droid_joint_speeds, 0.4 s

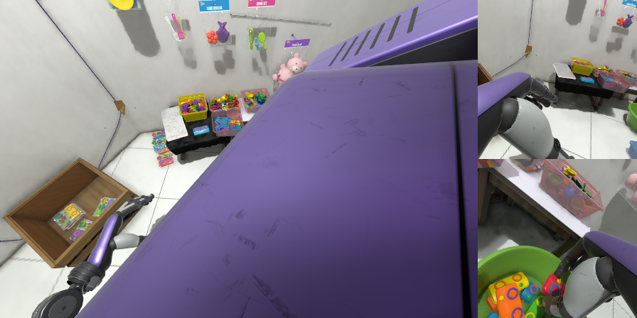R joints -20 30 29 106 16 -49 43, 393 -861 155, -3 -1 -100, 68 -73 -1, 30, tips 26 45 217, 27 122 219, 11 79 109, -18 75 98, -39 74 89. L joints 22 28 -28 115 62 -49 16, 586 28 348, -26 -71 -65, -91 40 -8, 168, tips 26 18 216, 37 -182 218, 7 -183 219, -22 -184 213, -49 -181 180. Torso joints 87. Camera 210 -57 1092, 28 -43 -86, -83 -56 1

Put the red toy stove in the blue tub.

[-0.01, 0.01, 0.01, 0.02, 0.01, -0.02, 0.00, 0.91, 0.000, 0.000, 0.000, 0.000, 0.000, 0.000, 0.000, 0.000, 0.000, 0.000, 0.000, 0.000, 0.000, 0.000, 0.000, 0.00, 0.00, 0.00, 0.00, 0.00, 0.00, 0.00, 0.00, 0.000, 0.000, 0.000, 0.000, 0.000, 0.000, 0.000, 0.000, 0.000, 0.000, 0.000, 0.000, 0.000, 0.000, 0.000, 0.000]
